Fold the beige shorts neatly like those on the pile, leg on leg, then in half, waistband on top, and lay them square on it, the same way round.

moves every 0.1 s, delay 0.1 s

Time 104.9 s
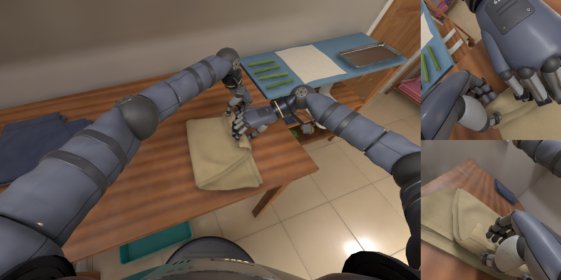C556 R530633344466594495408466483027t515526624i521568626m504568626r488568621l472571610e609588288 L524632371470595493408469476024t515473625i521434625m504434625r487433622l473431609e462573314

Rr500503500
Lm500499500
Rt500497500i500503500m500503500r500503500l500503500 Lt501503500i500497500m500497500r500497500l500497500
R500500500500500499500 L499499500500500499500
R499500500500500497500t500497500i500503500r500503500 L499499500501500498500t500503500i500497500m500497500l500497500
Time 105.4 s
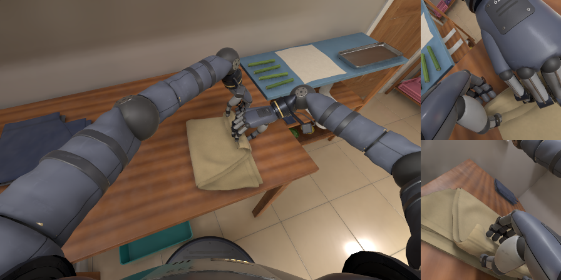C556 R530633344466594495408466483035t515522624i521572626m504572626r488572621l472575610e609588288 L524632371470595493408469476032t515477625i521430625m504430625r487428622l473427609e462573314

R498499499501500495500t501497500i500503500m500503500r500503500l500503500 L499500500501500496500t500504500i500497500m500497500r500497500l500497500e488501502
R498499499501500494500t501497500i500503500m500503499r500503500 L499500499501500494500i500497500m500497500l500497500e483502502
R499498500501500493500t500496500i500503500m500504499r500503500l500504500 L498499500502500493500t500504500i500496500m500496500r500496500l500496500
R499498500502500492500t500497500i500503500r500503500 L499499499502500493500t500503500e481504501
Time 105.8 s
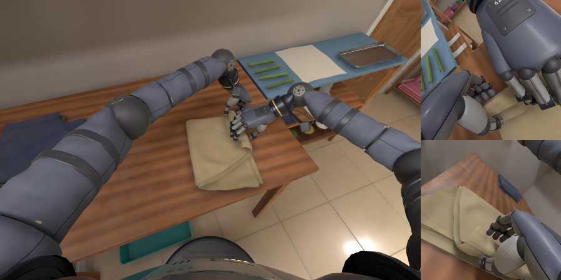C556 R530633344474596496405473483042t515519624i521576626m504575625r488576621l472578610e609586289 L524632372477597495406476476040t515481625i521426625m504426625r487425622l473423609e457574315

R498499499502500492500t500496500i500504500m500504500r500504500l500504499 L499499498501500493500t500504500i500496500m500496500r500496500l500496500
R498498499501500493500t500497500 L498499498502500493500
R498498499501500493500t500496500i500504500m500504500r500504500l500504500 L498499498502500493500t500505500i500496500m500496500r500496500l500496500
R498498500501500492500t500496500m500503500r500503500 L498498499501500493500t500503500
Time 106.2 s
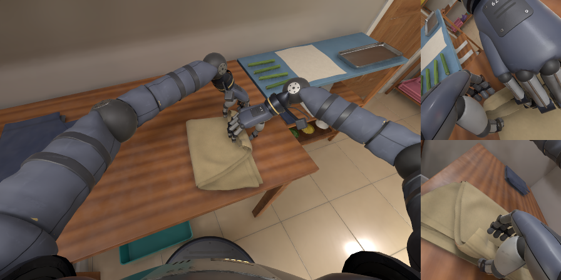C556 R529632344486599498402486483051t515514624i521580626m504580625r488580621l472583609e609583292 L524632371489599498404489475049t515485625i521421625m504421625r487420622l472418609e447578315

R498498499501500492500t500496500i500504500m500504500r500504500l501504500 L498499498501500493500t500505500i500495500m500495500r500496500l500496500
R498498499502500493500t500497500m500503500r500503500 L497499498502500493500i500497500m500497500
R498498498502500493500t500496500i500504500m500504500r500504500l500504500 L498498498502500493500t500505500i500495500m500495500r500495500
R497498498501500492500i500503500m500503500r500503500 L498498498502500493500l500497500
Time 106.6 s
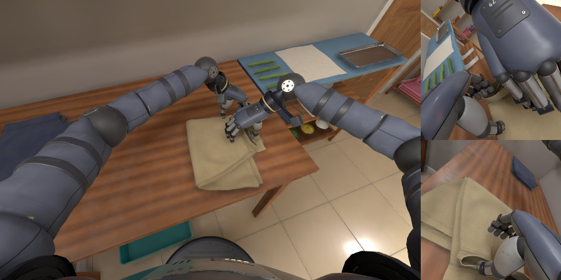C556 R529632343498600500402498482059t515510624i521584626m504584625r487585621l473588609e608580294 L523631370500600500403500475059t515490625i521416625m504416625r487416622l472414609e441581314

R497498499501500492500t500496500i500504500m500504500r500504500l500503500 L498499498501500493500t500504500i500496500m500496500r500495500l501497500
R497498499501500493500t500496500i500504500m500504500r500504500l500502499 L498499498501500493500t500504500i500497500m500496500l501498500
R498497499501500493500t500496500i500504500m500504500r500504500l500503499 L498498498502500494500t500504500i500496500m500496500r500496500l500497499
R498497499501500493500 L498498497502500494500l500496499
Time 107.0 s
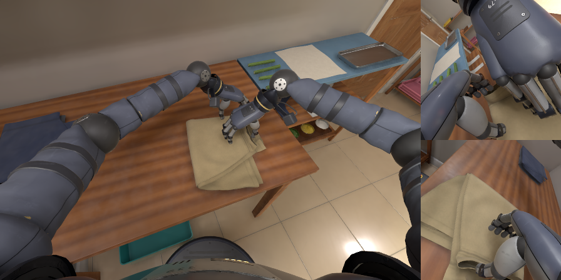C556 R528631343508600501402508483068t515506624i521588626m504588625r487589621l473589609e606578297 L523631370509600502404509475067t515494625i521412625m504412625r487411622l473411609e437584312

R498499499501500496500 L498499498501500496500
L499500499
hold
hold
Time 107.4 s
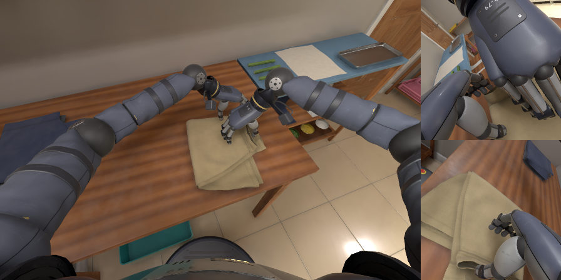C556 R528630343513599502402514483071t515504624i521590626m504590625r487591621l472592608e605577298 L522630369513599503404514476071t515496625i521410625m504410625r487409622l473407608e434586311

hold
R500499500
R501500501 L501500501
R506501504 L505500504501500498500
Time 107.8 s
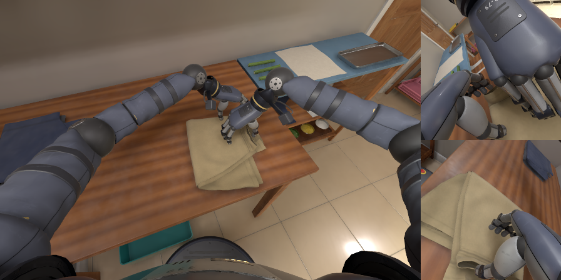C556 R528630343513599502402513483071t515504624i521590626m504590625r487591621l472592608e605577298 L523630369513599503404514476071t515496625i521410625m504410625r487409622l473407608e434586311

R510503506e503496499 L509501506501499496500
R512503506 L510502507501499495500
R512503506 L510501507501499496500
R511503505 L509501506501499496500
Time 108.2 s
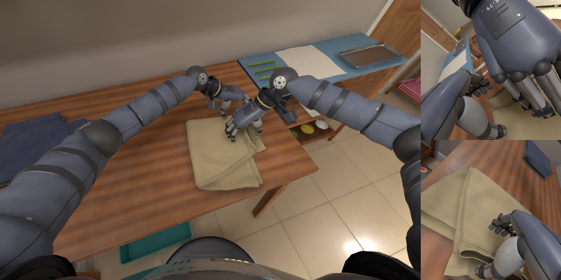C556 R532632345513599502402513483071t515504624i521590626m504590625r487591621l472592608e606576298 L526631372519598505405519475071t515496625i521410625m504410625r487409622l473407608e437588310

R511503505 L510501505502499495500
R511503505 L509502505502499496500
R510503505 L510502505501499496500
R510503505 L510502504
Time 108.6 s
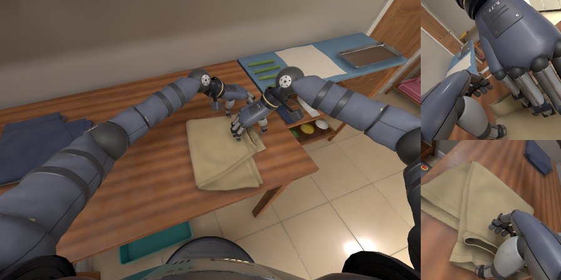C556 R537633347513599502402513483071t515504624i521590626m504590625r487591621l472592608e607577297 L531632374525597507407526474071t515496625i521410625m504410625r487409622l473407608e441589310

R510503504 L510502503
R510503503 L511502503
R511503502 L511503503
R511503501 L511503502
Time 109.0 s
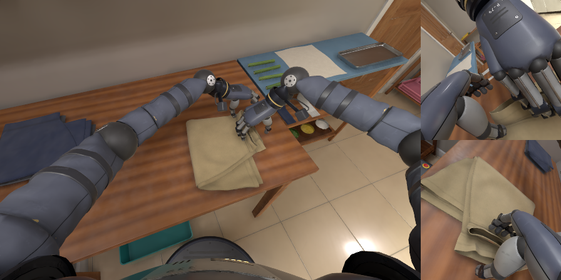C556 R542634349513599502402513483071t515504624i521590626m504590625r487591621l472592608e608577296 L536633376526596507407527474071t515496625i521410625m504410625r487409622l473407608e446589310

R510503501 L510503501
R509503502 L509503501e509495502
R509503502 L509503501e509494503
R509503502 L508503502e510495502
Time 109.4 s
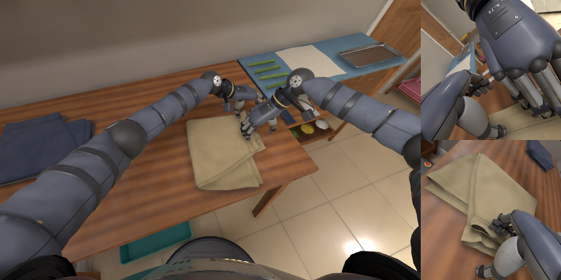C556 R547636350513599502402513483071t515504624i521590626m504590625r487591621l472592608e610577294 L540634377526596507407527474071t515496625i521410625m504410625r487409622l473407608e453587311

R509502502 L509503502e511495501
R508502501 L509503501e511495501
R508503501 L508503501e511495500
R508502502 L508503502e511494499
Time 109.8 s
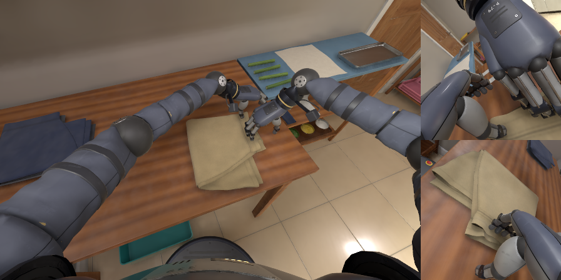C556 R550637350513599502402513483071t515504624i521590626m504590625r487591621l472592608e611577293 L544636377526596507407527474071t515496625i521410625m504410625r487409622l473407608e456585311

R507502502 L507502502t501500500e511495500
R507501501 L507501502e510495499
R507500501 L506501501e509495500
R506500501 L506500501e510495500
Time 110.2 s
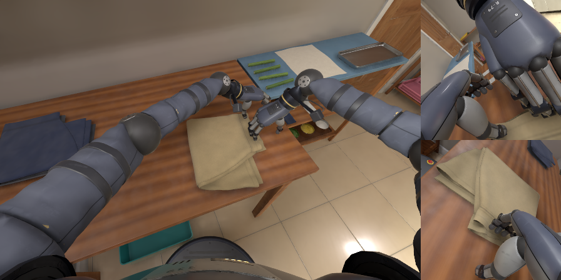C556 R554637351513599502402513483072t515504624i521591626m504590625r487591621l472592608e612577292 L547636378526596507407527474071t515496625i521410625m504410625r487409622l473407608e463582311

R505500501 L505499502e508495499
R504499501 L504498501e506496500
R503496501 L503497501e503496500
R502491501 L502491500e497493503
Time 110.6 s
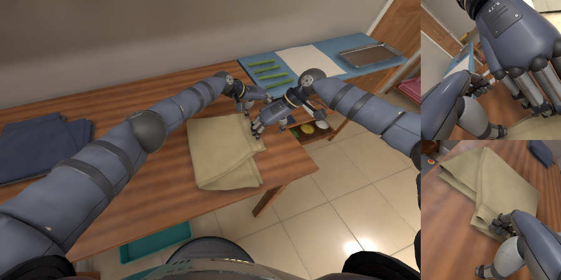C556 R556637352513599502402513483072t515504624i521591626m504590625r487591621l472592608e612576292 L549636379526596507407527474071t515496625i521410625m504410625r487409622l473407608e465580311

R501485500 L501485500e492489506
R500479500 L500480500e490487507
R500479500 L500481500e491488506
R500487500 L500488500
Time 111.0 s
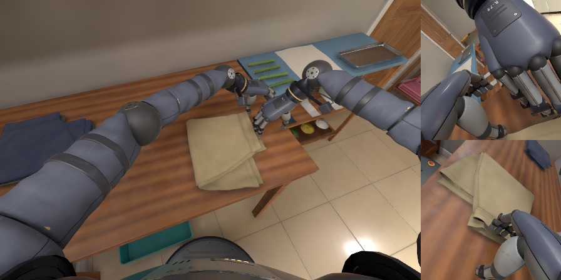C556 R556629352513599502402513483072t515504624i521591626m504590625r487591621l472592608e614573292 L550628379526596507407527474071t515496625i521410625m504410625r487409622l473407608e462575314

R500496500500499499500 L500496500
hold
R500501500500500500500
R499499499500502500500t500501500i500501500r500499500l500499500 L499499499i500501500r500501500l500501501
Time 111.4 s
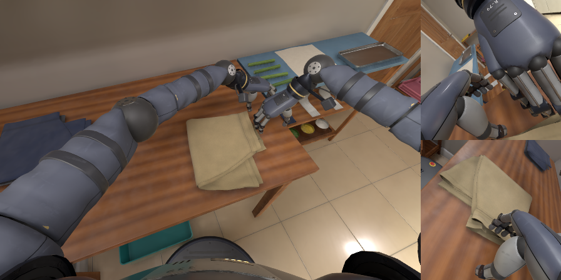C556 R556628352514599502403514482072t515504624i521591626m504590625r487591621l472592608e614573292 L550627379526596507407527474071t515496625i521410625m504410625r487409622l473407608e461574314

R498495497500505501500t501506500i500498500m500498500 L497495499t500499500m500501500
R496491495500509501500t500501500i500501500m500500501 L494491500500500501500
R495489494500510501500t500499500i500499500m500499500l500499500 L492490500
R494489494500510502500l500501500 L491491499500500501500
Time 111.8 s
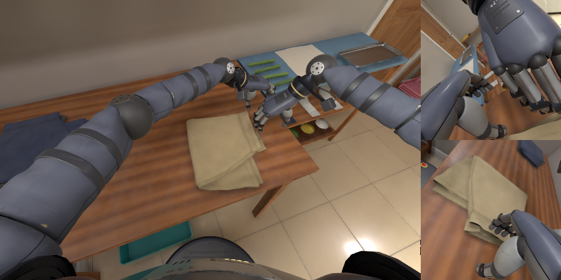C556 R555625350513599501401513492068t515507624i521590626m504590625r487590621l472591608e615572291 L548624379525596507407526474070t515496625i521411625m504411625r487410622l473410609e459573315

R493491494500511502500l500501500 L491492499500500501500
R493494494500511502500t501500500i500501500l500500501e508495492 L490494499500500501500i500501500
R493495493501512502500i500499500 L489496499499500501500
R491496492501514502500i500501500r500499500 L488498498499500501500r500501500l499499500
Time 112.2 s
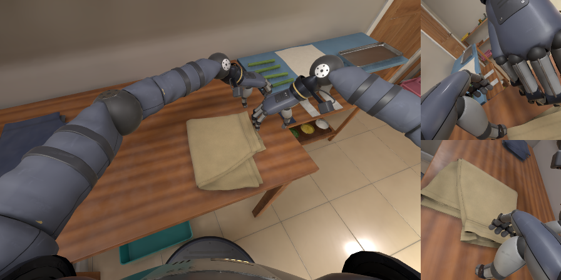C556 R551622347510600500401510511070t515505624i521590626m504589625r487590621l472591609e620570286 L543622378524597507407525473069t515496625i521412625m504411625r487410622l473410609e452571316

R490498491501515502500t500505500i500498500m500498500 L487498498t500495500i500503500m500502500
R490498491501516501500t500501500i500497500r500498500l500501500 L486498498500501501500t499500500i500501500m501500500r500502500l499500500
R489498491501516501500t500504500i500498500 L484498498t500495500i500503500m500502500
R488498490501516501500t500509500i500495500m500497500l500499500 L483499497500500501500t499500500i500500501l500501500
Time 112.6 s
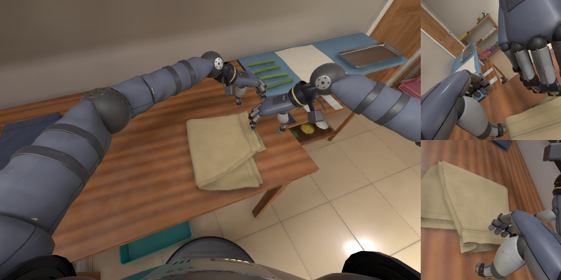C556 R547621344508600499405508532065t515507624i521588626m504587625r487588621l473590609e622570283 L538621377523597507406523474066t515494625i521413625m504412625r487412622l472410609e447571317

R488498489501516501500t499500500i500499500m500499500r500499500l500499500 L482499497500500501500i500500501
R487498489502515502500t499498500i500501500r500499500l500499500 L481498497499501501500t500500499i500501500r500501500l500501500
R486498488502515502500i500501500r500499500 L480498497t500500499i500501500m500501500
R485498488501516502500t500499500i500499500m500499500r500498500l500499500 L480499497t500499500m500502500r500502500l500501500e480496499
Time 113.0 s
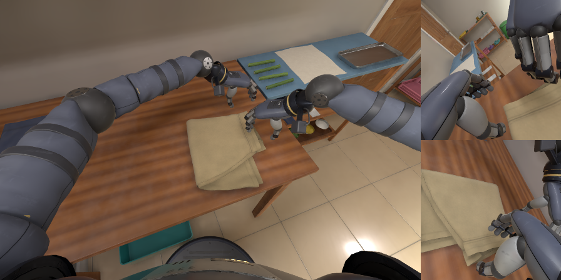C556 R541620339505600500417504556063t515508625i521587626m504586625r487587621l473589609e624570280 L528620376521598506406522474063t515492624i521415626m504413625r487413622l472412609e437571317

R485498488501516502500 L480500496500500501500
R485498488501516501500i500498500l500499500 L480499496t500498501i500499500m501500500l500501500
R485498488501516501500t500504500m500499500 L479499496499501501500t500499500i500501499m500501500
R484499489501516502500t500501500i500498500m500499500r500499500l500499500e492507508 L479499496499501501500t500499500i500502500r500501500l500501500
